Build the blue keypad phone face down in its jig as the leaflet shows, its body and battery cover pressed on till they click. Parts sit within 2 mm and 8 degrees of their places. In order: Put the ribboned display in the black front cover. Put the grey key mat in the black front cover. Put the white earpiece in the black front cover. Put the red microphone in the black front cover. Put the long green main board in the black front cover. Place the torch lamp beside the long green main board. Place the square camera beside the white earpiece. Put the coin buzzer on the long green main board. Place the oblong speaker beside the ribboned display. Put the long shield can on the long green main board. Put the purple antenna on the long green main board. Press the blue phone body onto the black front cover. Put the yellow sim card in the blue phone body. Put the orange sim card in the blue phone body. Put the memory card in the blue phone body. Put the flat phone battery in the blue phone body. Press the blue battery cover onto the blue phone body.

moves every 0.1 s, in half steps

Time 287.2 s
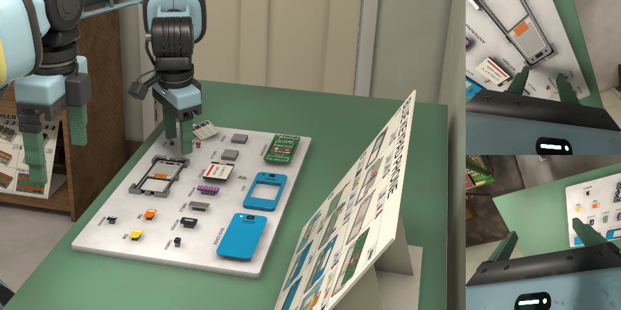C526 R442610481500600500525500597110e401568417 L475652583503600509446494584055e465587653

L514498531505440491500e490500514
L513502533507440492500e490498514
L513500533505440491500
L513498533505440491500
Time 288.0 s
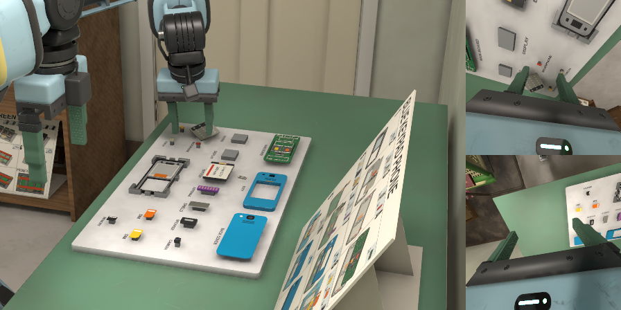C526 R442610481500600500525500597110e401569417 L481651597505598519400504507055e459587660

L515502536504442487500e487498515
L513502539504442487500
L517498536504448485500
L513506535503454488500
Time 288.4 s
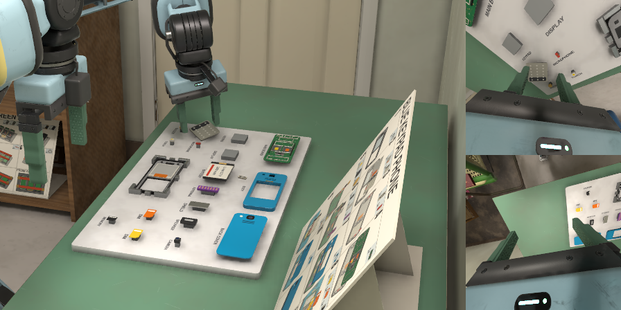C526 R442610482500600500525500597110e401569417 L484652605506597525407514466055e457588664

L512504529501464490500
L510506524503472490500
L506510514502482494500
L502512507501492498500
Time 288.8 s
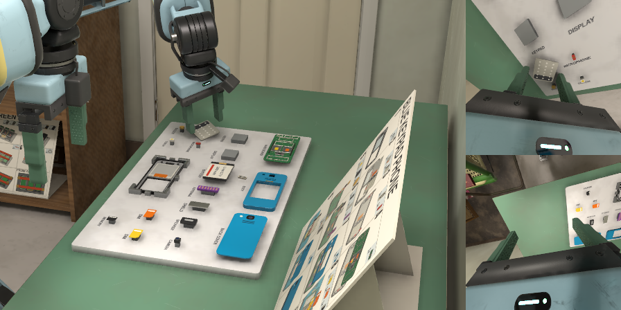C526 R442610481500600500525500597110e401569417 L486654610506596527416519450055e455589666

L501508502501496498500
hold
hold
L498504499
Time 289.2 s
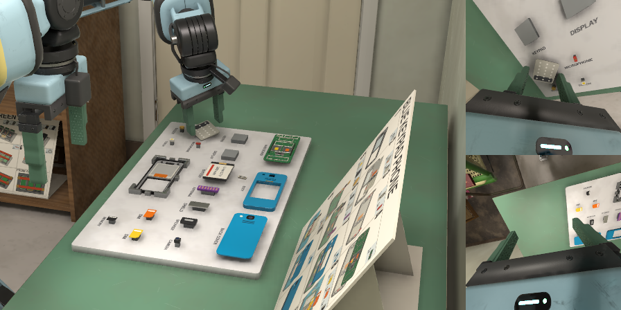C526 R442610481500600500525500597110e401569417 L486655610507596527417520449055e455590666

L498510499498500499500
L498510499
L500508500
L500506500
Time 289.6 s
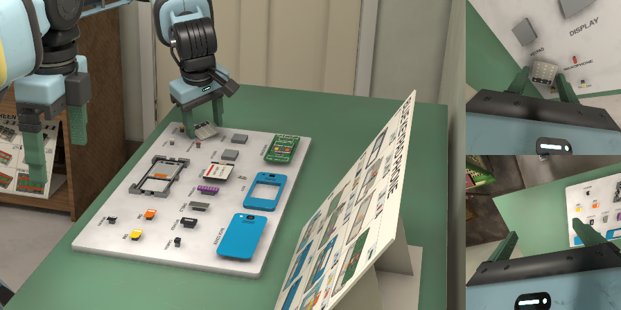C526 R442610481500600500525500597110e401569417 L486657610507596526417520449055e454591666

hold
hold
L500500500500502500488
hold
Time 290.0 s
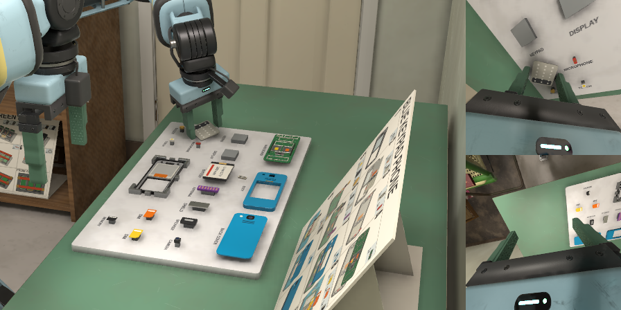C526 R442610481500600500525500597110e401569417 L486657610507596526416520449046e454591666

L500500500500500500500
hold
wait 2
L499486498
L496474491499504502500
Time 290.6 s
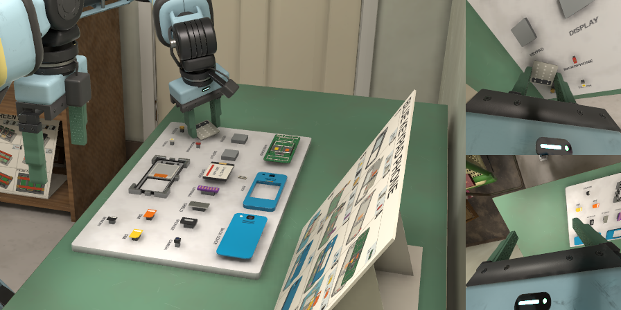C526 R442610481500600500525500597110e401569417 L486656609507596526416520449045e454590666

L486474463497514503500e513480485
L475480434496524507500
L469488414493534510500
L466496403490542512500
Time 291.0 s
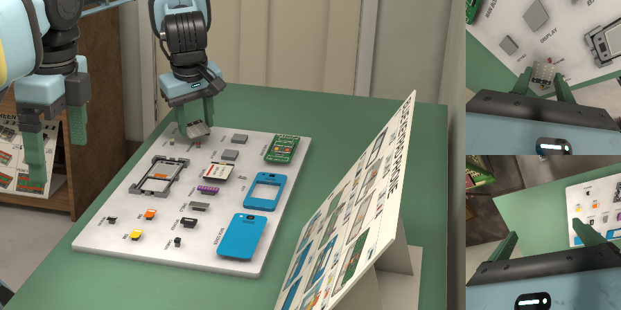C526 R442610481500600500525500597110e401569417 L481651597506597522408514464045e460587659

L463500399488546511500e543492440
L463500399486548511500e539492438
L463500399486548511500e537496438
L464502402486546511500e534502439
